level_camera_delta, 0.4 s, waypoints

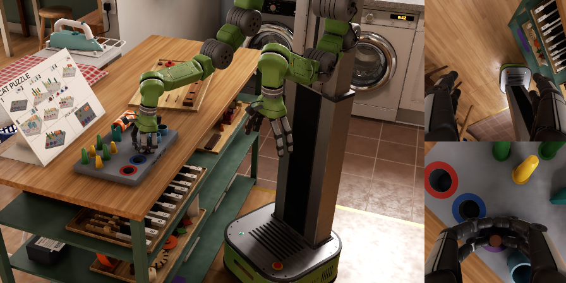R -244 985 1524, -18 98 -10, -47 0 88, 0, tips 18 -9 130, 18 4 130, -18 19 130, -18 -18 130. L 171 790 1285, 0 100 0, -58 0 82, 126, tips 18 74 147, 18 -74 147, -18 -74 147, -18 74 147. Base. Camera 1016, 0 53 85, 100 -1 0

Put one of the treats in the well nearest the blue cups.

R500500500500500500544t500479500i500526500m500511500r500488500 L500500500500500500500 B500500500
